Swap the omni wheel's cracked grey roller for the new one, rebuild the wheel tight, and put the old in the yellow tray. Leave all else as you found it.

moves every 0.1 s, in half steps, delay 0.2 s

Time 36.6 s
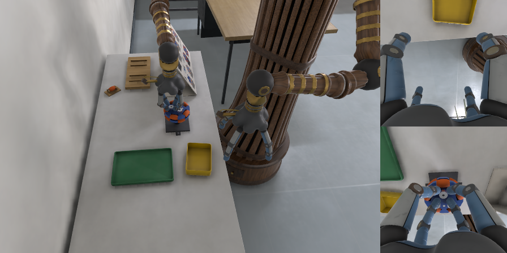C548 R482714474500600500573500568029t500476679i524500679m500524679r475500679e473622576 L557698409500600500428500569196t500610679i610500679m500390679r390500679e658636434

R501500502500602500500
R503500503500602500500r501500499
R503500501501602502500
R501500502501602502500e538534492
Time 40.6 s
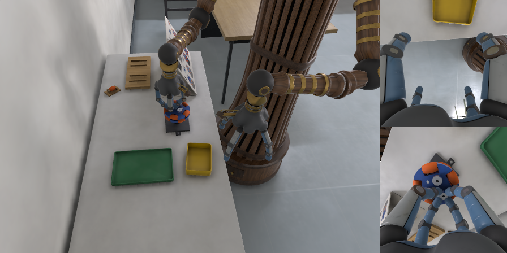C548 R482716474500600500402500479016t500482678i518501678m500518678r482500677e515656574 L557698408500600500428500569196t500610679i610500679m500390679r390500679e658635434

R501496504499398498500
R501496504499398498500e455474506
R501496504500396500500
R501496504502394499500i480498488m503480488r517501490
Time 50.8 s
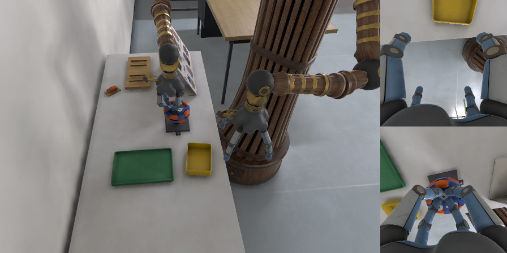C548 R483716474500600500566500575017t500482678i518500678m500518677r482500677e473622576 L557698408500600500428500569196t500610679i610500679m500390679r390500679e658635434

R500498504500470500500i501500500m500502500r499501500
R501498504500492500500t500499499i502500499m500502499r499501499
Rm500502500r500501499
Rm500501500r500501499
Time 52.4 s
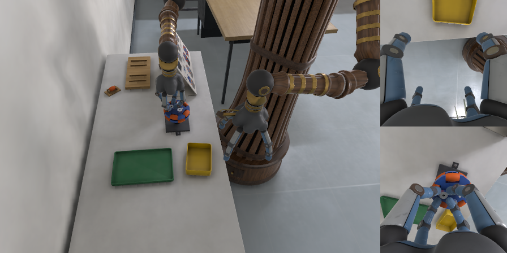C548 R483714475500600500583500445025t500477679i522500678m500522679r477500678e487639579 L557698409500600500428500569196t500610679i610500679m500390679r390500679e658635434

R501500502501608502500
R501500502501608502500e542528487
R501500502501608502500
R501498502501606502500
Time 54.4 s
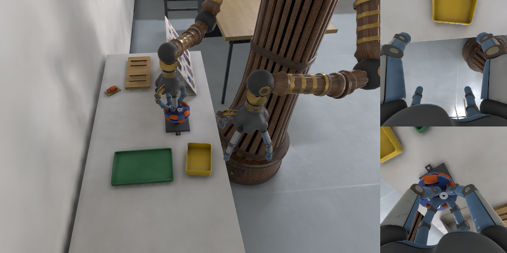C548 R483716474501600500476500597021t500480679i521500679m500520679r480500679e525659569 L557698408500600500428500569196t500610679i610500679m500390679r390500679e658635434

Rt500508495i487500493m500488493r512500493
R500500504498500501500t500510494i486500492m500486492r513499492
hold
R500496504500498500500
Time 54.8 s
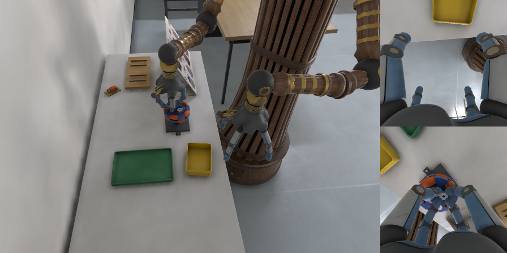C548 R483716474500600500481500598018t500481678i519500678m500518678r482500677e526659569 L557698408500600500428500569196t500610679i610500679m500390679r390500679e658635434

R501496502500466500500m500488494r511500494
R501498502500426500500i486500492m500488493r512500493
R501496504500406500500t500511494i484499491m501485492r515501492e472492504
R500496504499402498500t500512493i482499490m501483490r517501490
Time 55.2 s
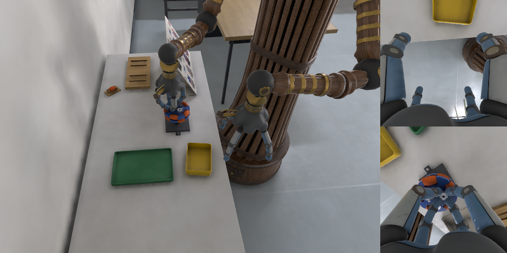C548 R483716474500600500455500589017t500481678i519501678m499518678r482500677e525659570 L557698408500600500428500569196t500610679i610500679m500390679r390500679e658635434

R500498504499402498500t500513492i481499489m501482489
R501496504500402500500
R501496504500402500500e466486506
R501496502499400498500
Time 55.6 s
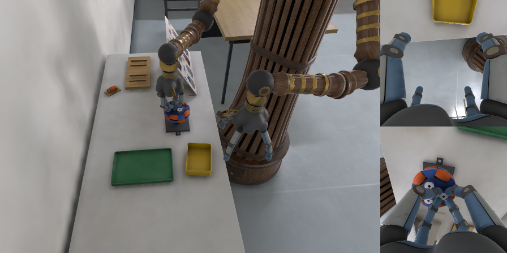C548 R482716474500600500409500542017t500482678i519501678m499518677r482500677e521658571 L557698408500600500428500569196t500610679i610500679m500390679r390500679e658635434

R501496504499398498500
R501496504500398500500
R501496504500398500500e457480505
R501496504501398497500
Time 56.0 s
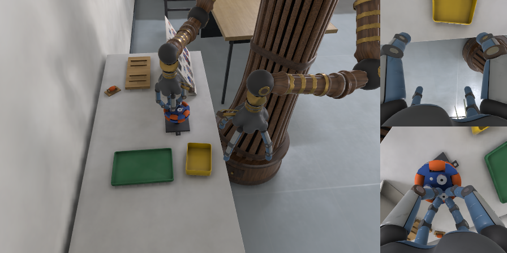C548 R482716474500600500410499456017t500482677i518501677m499518677r482500677e514656574 L557698408500600500428500569196t500610679i610500679m500390679r390500679e658635434

R501496504501398497500
R501496504499396498500t500512493i482497489m503481489e455474504
R501496504500394500500
R501496504500392500500
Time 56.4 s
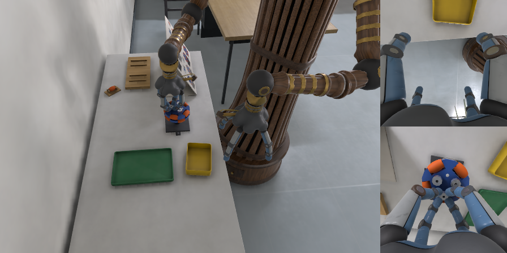C548 R482716474500600500469500405017t500482677i518501677m499518677r482500677e504651577 L557698408500600500428500569196t500610679i610500679m500390679r390500679e658635434

R501496504499392498500e449464500
R501496504501392497500
R501496504502392499500
R501496504499394498500e449458495
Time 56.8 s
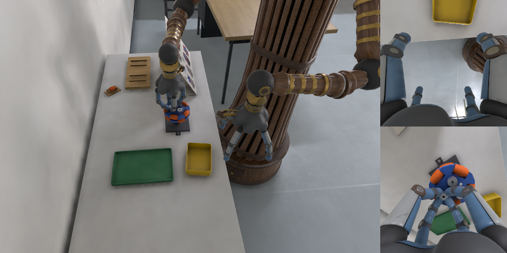C548 R482716474500600500550500414017t500482677i518501677m500518677r482500677e494644579 L557698408500600500428500569196t500610679i610500679m500390679r390500679e658635434

R501496504499394498500
R501496504500394500500
R501496504500396500500
R501496504499398498500
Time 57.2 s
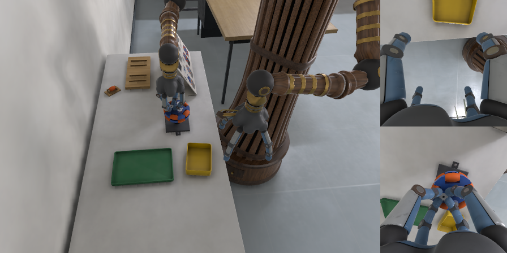C548 R483716474499600500598501479017t500482677i518500677m499518677r482500677e484635579 L557698408500600500428500569196t500610679i610500679m500390679r390500679e658636434

R501496502501398497500m503482490r518502490
R499496503500398500500e463450482
R499496503500398500500i483498490m503484490r517502490
R499496503500410500500t500506497i492499496m501492496r508501496
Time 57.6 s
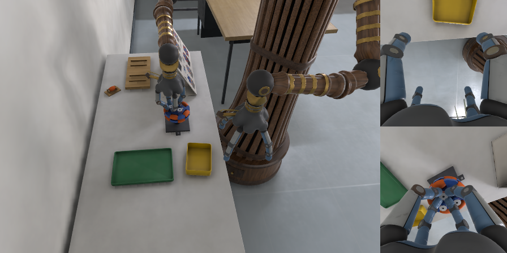C548 R483716474500600500584500555017t500481678i518500677m499517677r482500677e476625577 L557698408500600500428500569196t500610679i610500679m500390679r390500679e658636434

R499498503499432498500t500499500i500501500m499500500r500499500
R501498502499458498500i501500500m500501500r499500500
R501498502t500499500i501500500m501502500r499500500
R501498502500498500500
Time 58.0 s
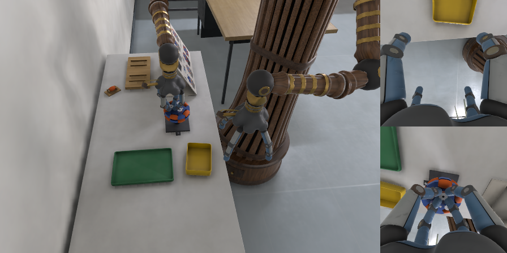C548 R483716475500600500544500590020t500479678i519500678m498519678r480499678e471619575 L557698409500600500428500569196t500610679i610500679m500390679r390500679e658636434

hold
Rt500501499r501501499
R501494502500526500500
R502486499498568501500r501501499
R502486499498592501500
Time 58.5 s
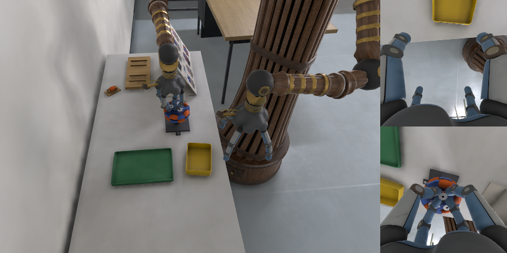C548 R482716475500600500545500589021t500479678i520500678m500520677r479499678e472620576 L557698409500600500428500569196t500610679i610500679m500390679r390500679e658636434

R501494502500598500500e526534501
R501498502500598500500t500499500i501500500m500501500r499500500
R503500501501598502500t500498501i502500501m500502501r498500501
R503500501501598502500i503500501m500503501
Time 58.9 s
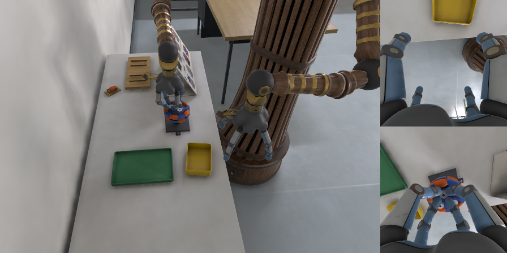C548 R482714474500600500592500539021t500479678i520500678m500520677r480500677e477628578 L557698409500600500428500569196t500610679i610500679m500390679r390500679e658635434

R503500501500598500500r498500501
R501498502500598500500
R501498504501598502500t500499500e536532493
R501500502501598502500
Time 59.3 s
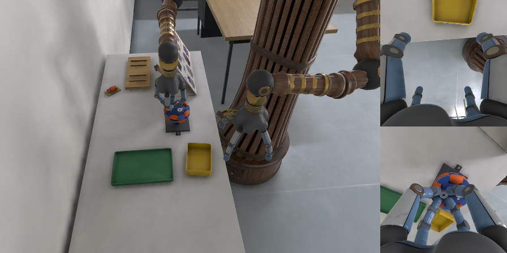C548 R483714474501600500593499464025t500478678i522500679m500523678r478500678e486638579 L557698408500600500428500569196t500610679i610500679m500390679r390500679e658635434

R503500501500598500500
R503500503500598500500
R501500502501598502500e538526488
R501500502501598502500
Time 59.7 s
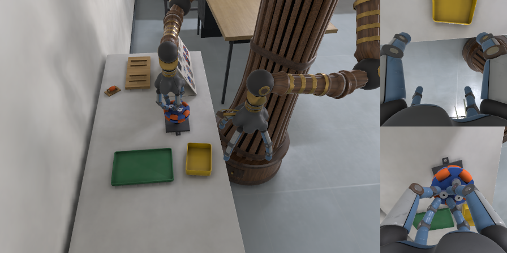C548 R483714474501600500551499414027t500477678i523500679m500523678r477500678e493644579 L557698409500600500428500569196t500610679i610500679m500390679r390500679e658635434

R501498502501598502500
R501498502501598502500
R501500502500598500500e532518488
R501500504498598501500
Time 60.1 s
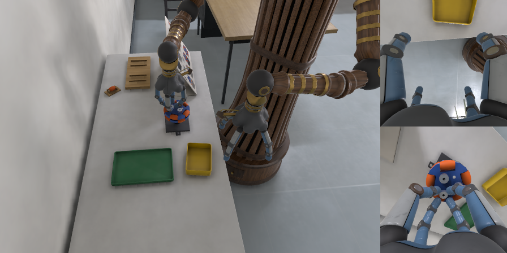C548 R483714474500600500468500405027t500477678i523500679m500523678r477500678e505652576 L557698408500600500428500569196t500610679i610500679m500390679r390500679e658635434

R501498504501598502500
R501502502501598502500e528510483
R501506502501598502500
R501508502498586501500t500504500i496500500m500496500r504500500
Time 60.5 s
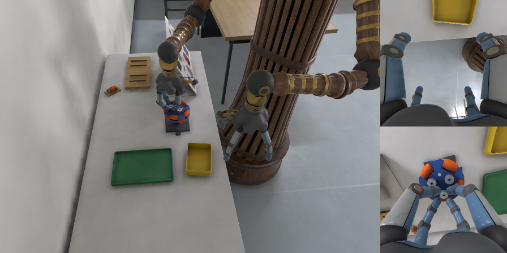C548 R483714474500600500411500455027t500477678i523500679m500523678r477500678e513655574 L557698409500600500428500569196t500610679i610500679m500390679r390500679e658635434

R501506504498566501500
R501502504501542502500t500504500i495500500m500496500r504500500
Rt500500499i498500499m500498499r502500499
R501500502500502500500t500506496i489501493m500490494r509500494
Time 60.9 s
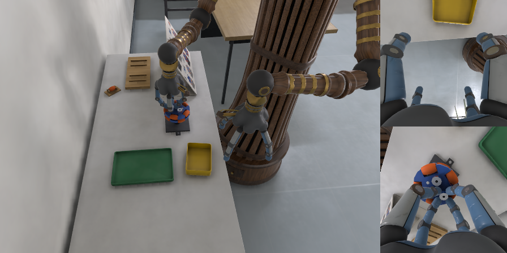C548 R483716474500600500400501509022t500479679i521500679m500521679r479500679e518657572 L557698408500600500428500569196t500610679i610500679m500390679r390500679e658635434

Rt500511494i482501489m500482489r517500490
Rt500513493i479501487m500479487r520500488
Ri480501488m500480488
R500498504498490501500t500507496i487501493m500487493r513500493
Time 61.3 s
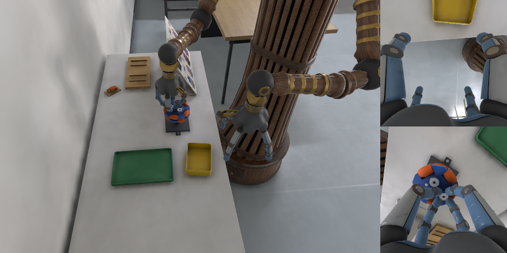C548 R483716474500600500401500516019t500481677i519500678m500519678r481500678e518658572 L557698408500600500428500569196t500610679i610500679m500390679r390500679e658636434

R500496504498452501500e478490504
R501496502500416500500
R499498503500404500500t500508496i485501492m500485492r514500493
R499498503500402500500t500509495i483501491m500483491r516500491e462482506
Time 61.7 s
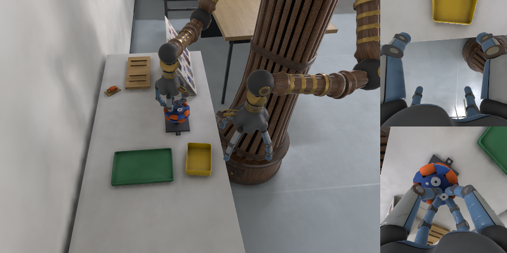C548 R483716474500600500400500491019t500481677i519499678m500520678r481500677e515656573 L557698408500600500428500569196t500610679i610500679m500390679r390500679e658635434

R501496502500402500500t500511494i481502489m500481489r518500490
R501498502500402500500t500512494i480502489m500480489r519500489
R501498502499402498500e455476504
R501496502501402497500m500481489
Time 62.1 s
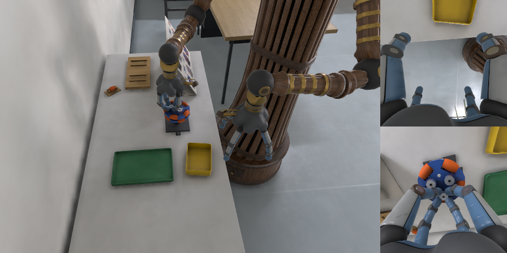C548 R483716474499600500434499424018t500482677i519499678m500519678r481500678e508653576 L557698408500600500428500569196t500610679i610500679m500390679r390500679e658635434

R501498502500400500500
R501498502500400500500
R501496502500402500500e451466501
R501498502499402498500
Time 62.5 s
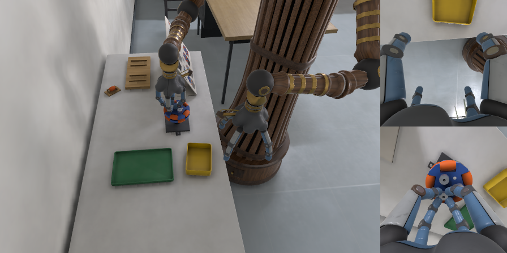C548 R483716474499600500506500400018t500482678i518499678m500519678r481500678e499648578 L557698409500600500428500569196t500610679i610500679m500390679r390500679e658635434

R501498502499402498500
R501498502500402500500
R501498502500402500500e455456493
R501498502499402498500
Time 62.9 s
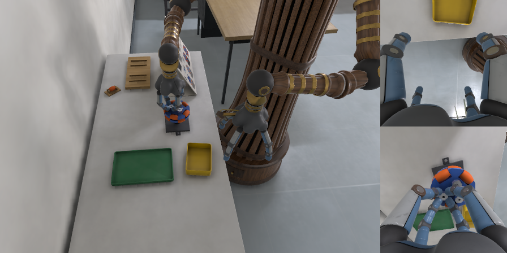C548 R482716474500600500574500432017t500482678i518499678m500519678r481500678e489640579 L557698409500600500428500569196t500610679i610500679m500390679r390500679e658636434

R501498502499402498500
R501498502500402500500
R501498502500402500500
R501498502500402500500t500511493i481503488r519498489
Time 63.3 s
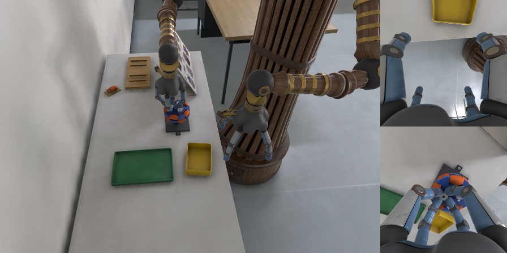C548 R482716474500600500600500502017t500482678i518499678m500519678r482501677e480631578 L557698409500600500428500569196t500610679i610500679m500390679r390500679e658635434

R501498502500402500500
R501498504499406498500e470456483
R501498504499424498500
R501498502500444500500
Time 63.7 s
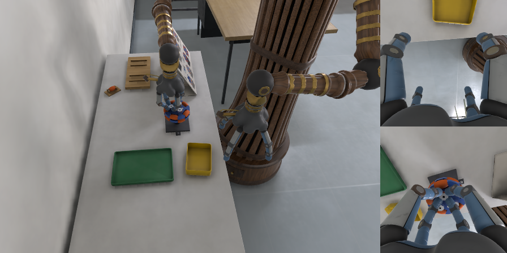C548 R483716474499600500571501571017t500482677i518499678m501519678r482500677e473622576 L557698408500600500428500569196t500610679i610500679m500390679r390500679e658635434

R501498502500472500500
hold
R501498504500500500500t500509495i484504491m498485491r515497491
Rt500507496i487504493m498488493r512497493
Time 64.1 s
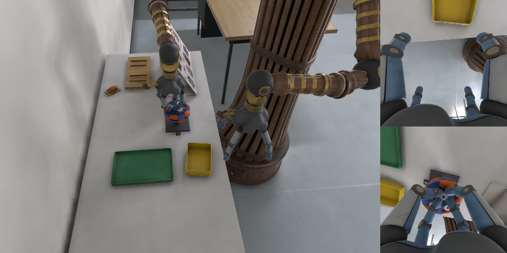C548 R483716474500600500542500591017t500482677i518499678m501519678r482500677e471618575 L557698409500600500428500569196t500610679i610500679m500390679r390500679e658635434

R501496502
R501486502m499488494
R497476503500504500500
R488470509500520500500
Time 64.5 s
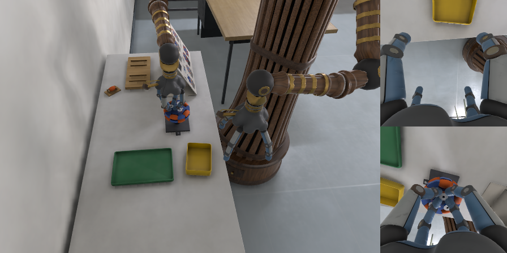C548 R483716474500600500542500591018t500481677i518500678m500519677r481499677e471618575 L557698409500600500428500569196t500610679i610500679m500390679r390500679e658635434

R478472515499542498500
R463486522499568498500t500508496i486501493m499486493r514499493
R450498527500586500500t500510495i484501491m499484491r516499491
R447504528500592500500t500511494i482501490m499482490r518499490
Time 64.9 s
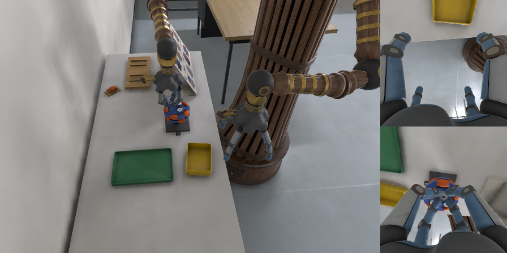C548 R479710476500600500563500578018t500481677i518501678m500519678r481499677e471620580 L557698408500600500428500569196t500610679i610500679m500390679r390500679e658635434

R447504528500594500500t500512493i481501489m499482489r519499489e517528522
R449504530501594502500e515524518
R448506528501592502500
R452510526500592500500
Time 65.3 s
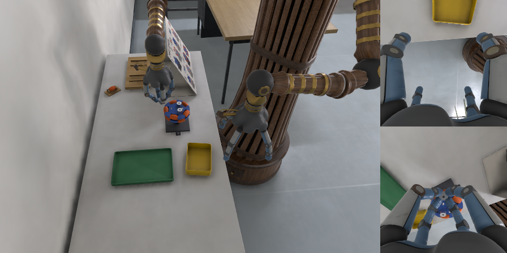C548 R467711482501600499599500517017t500481677i518501678m500518677r481500677e475626587 L557698409500600500428500569196t500610679i610500679m500390679r390500679e658635434

R456514525500594500500
R463524522501594502500
R470536517501592502500e529530491
R479552512501592502500e532530484
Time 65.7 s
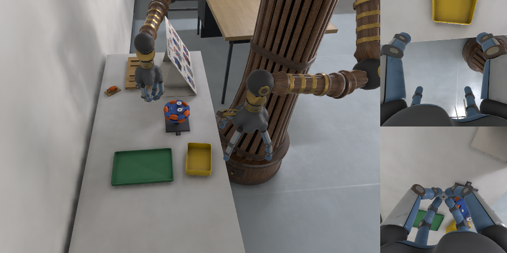C548 R457713487501600499589499455017t500481677i518500678m500518677r481500677e479632590 L557698409500600500428500569196t500610679i610500679m500390679r390500679e658635434

R488564509501592502500e538534477
R498574505501588502500i481500489m499483490
R501574502501580502500
R503562501499560503500
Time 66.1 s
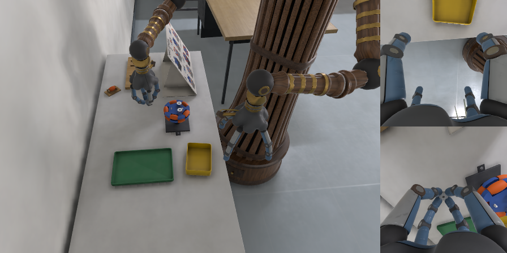C548 R451726490501600500529500404017t500481677i518500678m500518677r481500677e490642586 L557698409500600500428500569196t500610679i610500679m500390679r390500679e658635434

R503546501499540503500
R503534501499518503500
R502526499499504503500
R502514499
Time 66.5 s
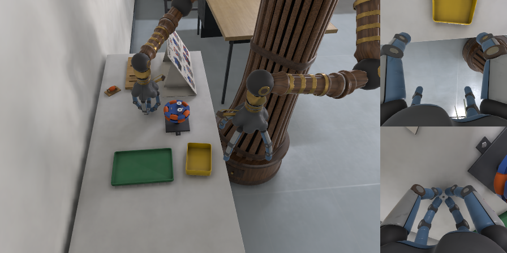C548 R451740490501600500488500401017t500481677i518500678m500518677r481500677e495646583 L557698409500600500428500569196t500610679i610500679m500390679r390500679e658635434

Rt500508496i488500493m499489494r513499493
hold
hold
hold
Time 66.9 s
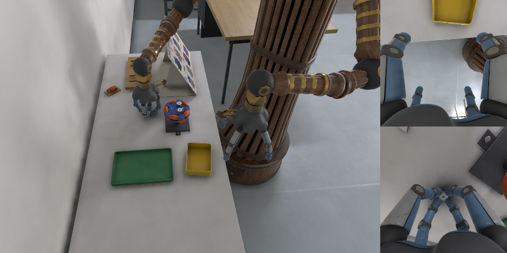C548 R451742490500600500488500401018t500481677i518500678m500518677r481500677e496646582 L557698409500600500428500569196t500610679i610500679m500390679r390500679e658635434

hold
hold
R503500501
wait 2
Ri488500494m499490495r512499494
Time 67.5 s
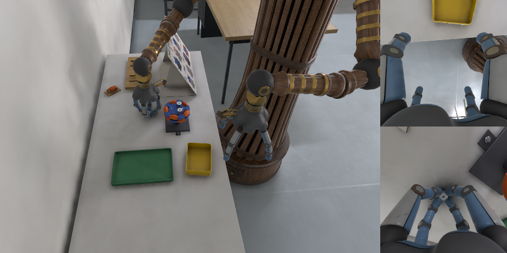C548 R452743490500600500488500401018t500481678i519500678m500518677r481500677e496646582 L557698409500600500428500569196t500610679i610500679m500390679r390500679e658635434

Rt500504498i494500497m499495498r506499497
Rt500499500i501500500m499500500r500499500
Rm500501500r499500500
Rt500498500i501500500m500501500r498500500
Ri502500499m500502499r498500499
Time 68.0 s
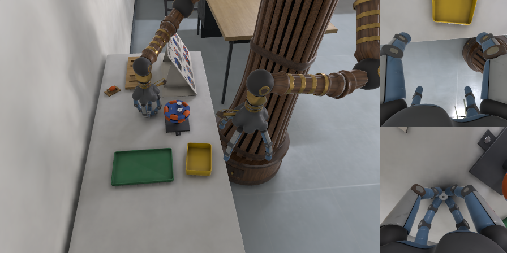C548 R452743490500600500488500401020t500480678i520500678m500520678r480499678e496646582 L557698409500600500428500569196t500610679i610500679m500390679r390500679e658635434

Rt500497499i503500499m500503499r497500499
Rt500497500i503500500r497500500
Rt500497501i504500501m500504501r497500501
Rt500497501r497500501
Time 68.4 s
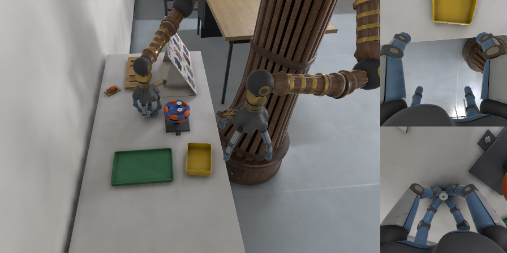C548 R452743490500600500488500401025t500477677i522500677m500522677r478500677e496646582 L557698409500600500428500569196t500610679i610500679m500390679r390500679e658635434

Ri503500501m500503501
Rm500502501r498500501
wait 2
R501480502
R501458502
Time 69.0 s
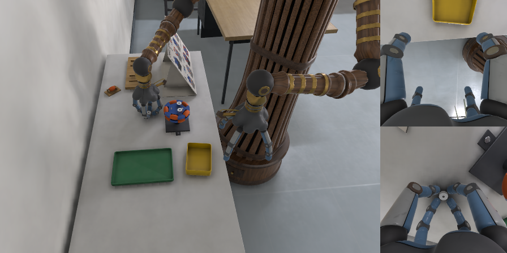C548 R452743490500600500488500401033t500474678i526500678m500526679r474500679e496646582 L557698409500600500428500569196t500610679i610500679m500390679r390500679e658635434

R501440502e482490509
R503424501e478486510
R504404500500506500500e481486507
R510394498502518499500e485486501
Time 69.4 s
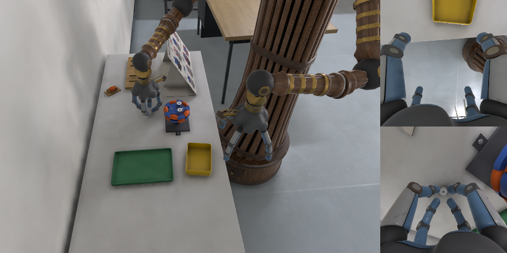C548 R452732490499600500488500401033t500474678i526500678m500526679r474500679e494645586 L557698409500600500428500569196t500610679i610500679m500390679r390500679e658636434

R526412490501546497500e500498487
R540440481501576497500m500499500r501500500e518512474
R549468478502588499500m501500500r500501500e532522467
R551486477500592500500m501500500e541524466
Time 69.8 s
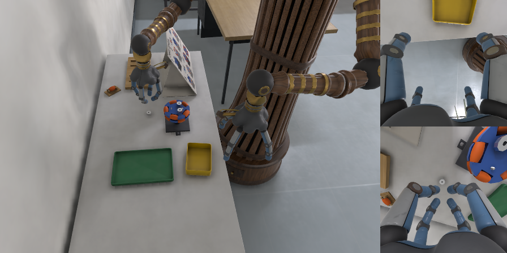C548 R456712488500600499462499407033t500474678i526500678m500526679r474500679e495646585 L557698409500600500428500569196t500610679i610500679m500390679r390500679e658636434

R551496477500594500500m500501500e543522467
R552500479500592500500t500499500m499500500e543520465
R552502479500592500500t500503499i495500498m499495498r505500498e541520468
R550500479500592500500t500501500i499500500m500499500r501500500
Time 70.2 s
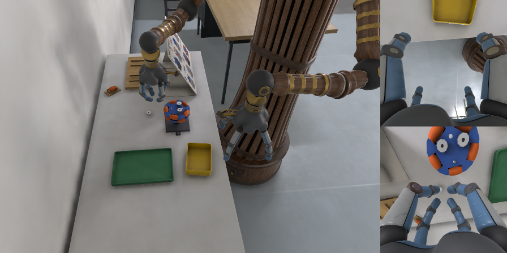C548 R466709482500600500411500455033t500474678i526500678m500526679r474500679e505652579 L557698408500600500428500569196t500610679i610500679m500390679r390500679e658635434

R549500478500592500500t500504498i494500497m500493497r507500497
R549500478500590500500t500500501i501500501m500501501r499500501
R550502479501590502500t500502499i497500498m500496498r504500498e531508476
R548502480501588502500t500505498i492500497m500492496r508500496
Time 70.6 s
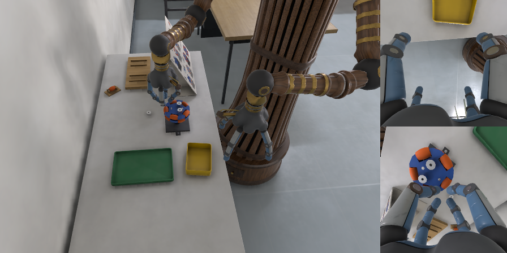C548 R477710477501600500403501525026t500476677i522500677m500522677r478500677e515656573 L557698409500600500428500569196t500610679i610500679m500390679r390500679e658635434

R546500481498588501500t500499501i502500501m500503501r497500501
R546500481498586501500i505500503
R539500485500570500500
R528498490500552500500
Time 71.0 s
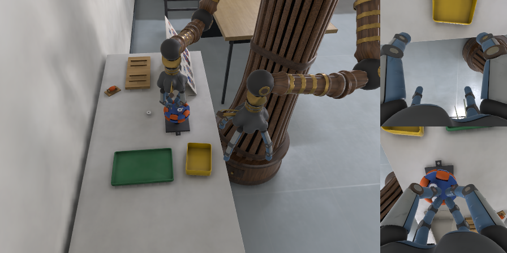C548 R488710472500600500441500581023t500477678i520500677m500520676r480500676e523658569 L557698408500600500428500569196t500610679i610500679m500390679r390500679e658635434

R513500495500528500500
R503500501
R499498503498500501500
hold
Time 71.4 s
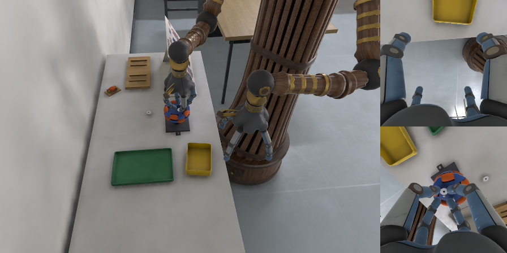C548 R493710469500600501470499596030t500475679i525500679m500525678r475500678e525659567 L557698408500600500428500569196t500610679i610500679m500390679r390500679e658635434

R501498504
hold
hold
hold
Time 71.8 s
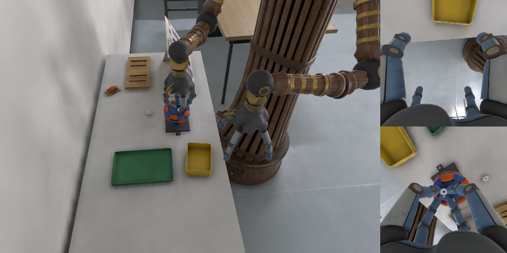C548 R493710469500600500470500595030t500475679i525500679m500525678r475500678e526659567 L557698408500600500428500569196t500610679i610500679m500390679r390500679e658635434

hold
hold
R499498503
hold
R500500504
R500500504
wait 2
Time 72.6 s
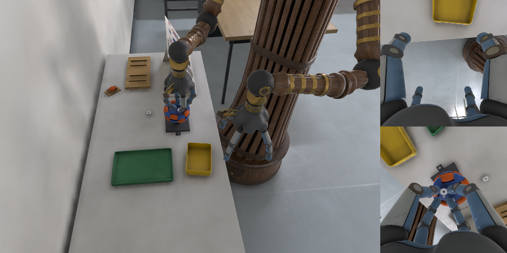C548 R493711470500600500470500595030t500475679i525500679m500525678r475500678e526659568 L557698408500600500428500569196t500610679i610500679m500390679r390500679e658635434

R499508503
R500518504
R500522504e492498501
R500522504
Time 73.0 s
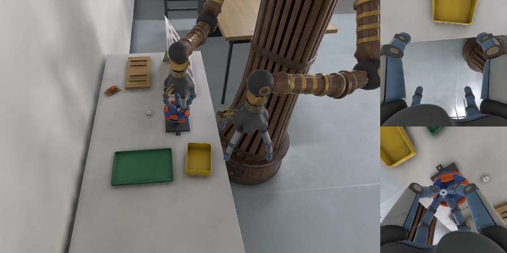C548 R493713470500600500470500595030t500475679i525500679m500525678r475500678e526659568 L557698408500600500428500569196t500610679i610500679m500390679r390500679e658635434

R500514504
hold
Rt500503500i498500500m499500501r501500500
Rt500505500i495500500m499497501r504500500
